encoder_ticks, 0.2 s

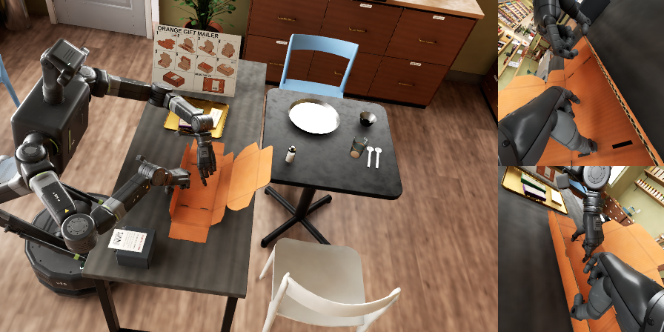R joints 93 46 -84 111 73 -52 19, 514 -80 65, 7 8 -99, 65 76 10, 27, tips 15 18 106, 16 78 107, 6 44 75, -10 41 66, -21 39 60. L joints 76 26 -61 79 79 -67 -40, 601 49 16, 19 3 -98, -17 99 0, 58, tips 15 4 124, 14 -96 126, 6 -44 74, -10 -40 66, -22 -39 59. Torso joints 174. Base. Camera 738 -1106 1385, 2 67 -74, 99 11 13
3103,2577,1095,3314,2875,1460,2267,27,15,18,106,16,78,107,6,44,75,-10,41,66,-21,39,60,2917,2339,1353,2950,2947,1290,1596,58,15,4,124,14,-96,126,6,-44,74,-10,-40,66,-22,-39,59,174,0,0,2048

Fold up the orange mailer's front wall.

3099,2553,1098,3256,2897,1470,2221,26,14,17,105,16,78,107,6,44,75,-10,41,65,-21,39,60,2901,2340,1349,2943,2948,1298,1584,43,22,-11,126,18,-84,127,6,-44,75,-10,-40,66,-22,-39,59,173,0,0,2048
